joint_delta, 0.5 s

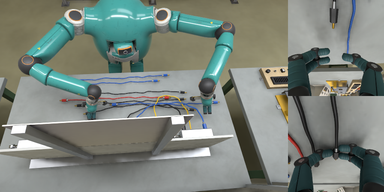R joints 100 57 -87 109 78 -91 62, 473 -209 3, 9 -32 -94, 97 24 2, 12, tips 0 -16 130, 12 14 129, -12 13 131. L joints 94 90 -83 101 80 -84 27, 487 471 59, 5 33 -94, -99 14 0, 27, tips 0 23 129, 12 -22 131, -12 -21 130. Torso joints 438. Base. Camera 825 58 931, -43 6 -90, 7 100 3

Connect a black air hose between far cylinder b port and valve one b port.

R499499499500500500499501t500497500i500494501m500501499 L500500500500500500500499t500500500i500500500m500500500 B500500500
